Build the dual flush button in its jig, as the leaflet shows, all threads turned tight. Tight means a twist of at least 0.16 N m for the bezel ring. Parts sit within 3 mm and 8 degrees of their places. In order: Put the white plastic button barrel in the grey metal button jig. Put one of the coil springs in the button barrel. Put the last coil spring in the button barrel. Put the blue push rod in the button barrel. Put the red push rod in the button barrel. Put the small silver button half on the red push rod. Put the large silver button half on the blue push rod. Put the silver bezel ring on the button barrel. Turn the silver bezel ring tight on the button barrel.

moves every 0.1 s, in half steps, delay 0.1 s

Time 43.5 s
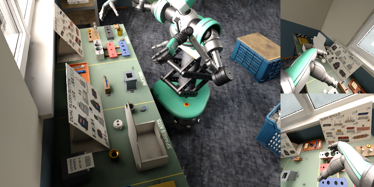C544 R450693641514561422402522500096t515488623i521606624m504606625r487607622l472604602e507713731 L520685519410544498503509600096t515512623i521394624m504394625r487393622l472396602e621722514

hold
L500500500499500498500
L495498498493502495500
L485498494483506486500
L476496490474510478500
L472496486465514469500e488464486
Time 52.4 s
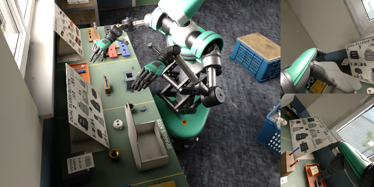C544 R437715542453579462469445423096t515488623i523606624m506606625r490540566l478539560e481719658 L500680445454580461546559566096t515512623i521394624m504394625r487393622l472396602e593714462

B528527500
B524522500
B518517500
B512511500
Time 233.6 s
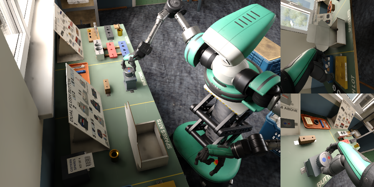C544 R485729536499600500434500575050t513513624i524578626m506578625r490542556l478542551e543653584 L564718369456581461577512438034t515487625i515419626m506457574r490460566l479461560e684689382

R501500497499612498500
R501500497497614499500
R501500497496598497500t505520497i499490498
R501500497496556497500
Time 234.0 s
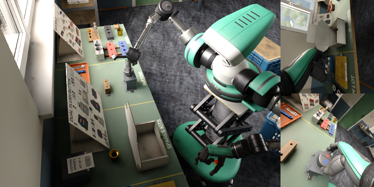C544 R486729537499600501506499600050t513514624i524579626m506579625r490542556l478542551e533650570 L564717369456581461577512438034t515487625i515419626m506457574r490460566l479461560e684689382

R501498497496520497500
R501498497
R499498498497502499500
hold
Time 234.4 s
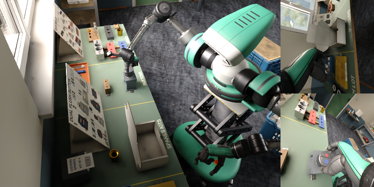C544 R486729537500600501521499598050t516514624i524580625m506579625r490542556l478542551e532651569 L564717369456581461577512438034t515487625i515419626m506457574r490460566l479461560e684689382

R500500500500500500500t502518497i499488498
hold
hold
hold
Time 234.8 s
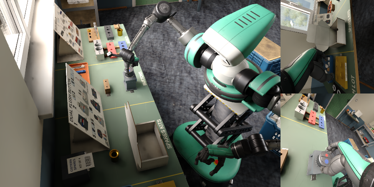C544 R486729537499600502521498598050t516514624i524580625m506579625r490542556l478542551e532650569 L564717369456581461577512438034t515487625i515419626m506457574r490460566l479461560e684689382

R499498498496500500500t501513499i499492500m500492499
R498498497495498498500t500504500i500498500m500498500e506492499
R498498497495496498500t500499500i500501500m500501500e508486493
R499498498497486499500t500498500i500501500m500501500
R500498500497448499500t500498500i500501500m500501500e522490522
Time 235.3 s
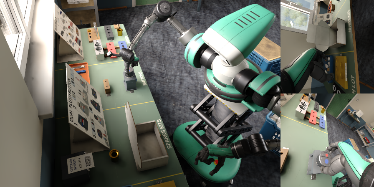C544 R486729536500600501519499598052t516514625i524582625m506580625r490542556l478542551e533649568 L564717369456581461577512438034t515487625i515419626m506457574r490460566l479461560e684689382

R499500503499410498500t500497500i500501500m500501500
R499498503499388498500t500494500i500504500m500505500r500499502l500499501
R502500503499384498500i500505500r500499504l500499502
R501498502500382500500t500497500i500502500l501498505
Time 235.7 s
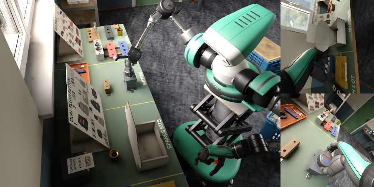C544 R485729536500600500467500595059t516510625i524584625m506584625r490542556l478542551e539648576 L564718369456581461577512438034t515487625i515419626m506457574r490460566l479461560e684688382

R501500502500382500500r500499506l500499503e587516577
R501498502501384502500r500499505l501498505
R502498503503386501500t499500500r500499505
R502498503501396502500r500500502
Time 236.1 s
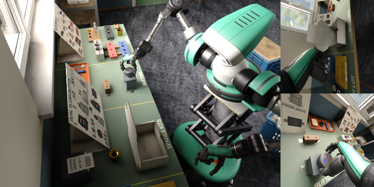C544 R486729536501600499408501540065t516507625i524587625m506587625r490541563l478540556e556652592 L563717369456581461577512438034t515487625i515419626m506457574r490460566l479461560e684688382

R500500504500408500500r500500502l500500502
R498498505500416500500
R496498505500418500500e521536525
R496498505500420500500e507570537
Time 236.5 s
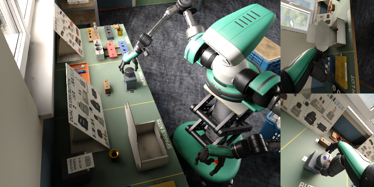C544 R486729536501600500406501466065t515507625i524586625m506587625r490540566l478539559e569654598 L564718369456581461577512438034t515487625i515419626m506457574r490460566l479461560e684689382

R499502503500418500500
R501502502500412500500
R500500500500406500500
R500500500502396499500
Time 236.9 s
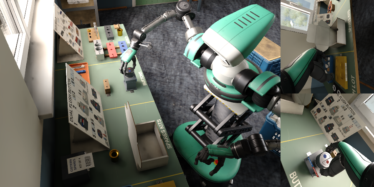C544 R486729536501600500434500425065t515507625i524586625m506587625r490540566l478539559e567667604 L563717369456581461577512438034t515487625i515419626m506457574r490460566l479461560e684689382

R502502499502388499500
R501502497500384500500
R501502497500382500500
R502500499500382500500
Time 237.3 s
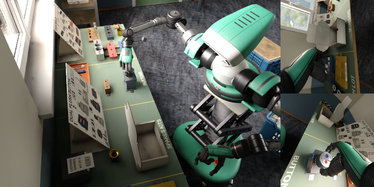C544 R486729536500600500504500400064t515507625i524586625m506587625r490540566l478539559e553680602 L564718369456581461577512438034t515487625i515419626m506457574r490460566l479461560e684689382

R503502501502388499500
R501502502502424499500
hold
R499500503503494501500
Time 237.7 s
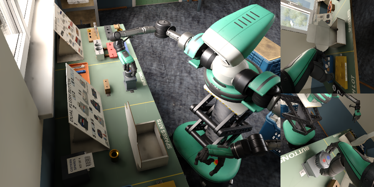C544 R486729536500600499570499428064t515507625i524586625m506587625r490540566l478539559e537691592 L563718369456581461577512438034t515487625i515419626m506457574r490460566l479461560e684689382

hold
R501500502t500501500i500498500m500498500
R501500502502502499500t500504500i500495500m500495500
R500500500502506499500i500495500
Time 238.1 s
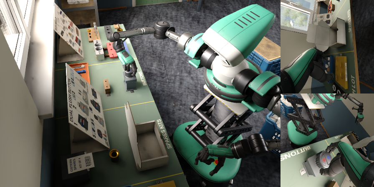C544 R486729536500600500572500430064t515507625i524586625m506587625r490540566l478539559e536691591 L564717369456581461577512438034t515487625i515419626m506457574r490460566l479461560e684689382

R500500500500510500500t500504500i500495500m500495500
R500498500500516500500t500504500i500495500m500495500
R501498502500530500500t500504500i500495500m500495500
R501498502500548500500t500499500i499500500m500495500
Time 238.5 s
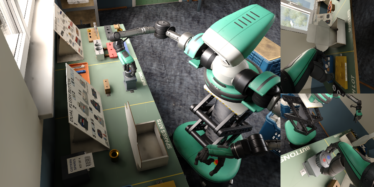C544 R486729536500600500565500424054t515511625i524580625m506580626r490540566l478539559e538689593 L563718369456581461577512438034t515487625i515419626m506457574r490460566l479461560e684689382

R499498503501574502500t501503500i499499500m500499500
R499498503501594502500t502511499i499495500m500496499r500500498l500500498
R499498503498606501500t502519498i500491499m500493498r500500497l501500497e589446544
R501498502498608501500t502519497i500490498m500491497
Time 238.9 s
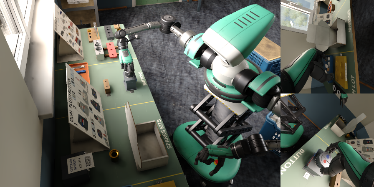C544 R486729536500600501517501401052t515512625i523579626m506579626r490540565l478539558e552680601 L563718369456581461577512438034t515487625i515419626m506457574r490460566l479461560e684689382

R501496502498610501500t502520497i499489498m500489497r500500497l501501497
R501496502499608503500r500500497
R500496500499600503500m500490498r500500497l500500498
R501494497499590503500r500500497l500500498
